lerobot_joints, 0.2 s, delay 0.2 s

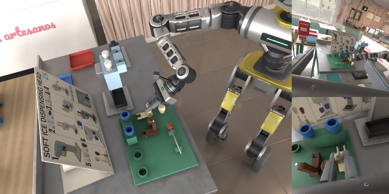R joints 83 53 -93 115 -149 91 97, 531 -288 81, 67 -42 -62, -53 -85 0, 15. L joints 32 54 40 112 -63 88 -8, 349 337 395, 59 -80 -7, -80 -60 8, 110. Torso joints 391. Camera 895 131 833, -41 -48 -78, -66 75 -11
{"right_j1.pos": 83.4, "right_j2.pos": 52.8, "right_j3.pos": -92.9, "right_j4.pos": 115.3, "right_j5.pos": -148.8, "right_j6.pos": 90.6, "right_j7.pos": 97.4, "right_grip.pos": 14, "left_j1.pos": 31.8, "left_j2.pos": 54.0, "left_j3.pos": 40.3, "left_j4.pos": 111.6, "left_j5.pos": -63.0, "left_j6.pos": 88.4, "left_j7.pos": -8.2, "left_grip.pos": 100, "t1.pos": 390.8}

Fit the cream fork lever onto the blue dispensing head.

{"right_j1.pos": 90.4, "right_j2.pos": 59.8, "right_j3.pos": -87.6, "right_j4.pos": 125.1, "right_j5.pos": -140.2, "right_j6.pos": 95.0, "right_j7.pos": 91.0, "right_grip.pos": 0, "left_j1.pos": 31.7, "left_j2.pos": 53.9, "left_j3.pos": 40.4, "left_j4.pos": 111.6, "left_j5.pos": -63.0, "left_j6.pos": 88.4, "left_j7.pos": -8.2, "left_grip.pos": 100, "t1.pos": 391.3}
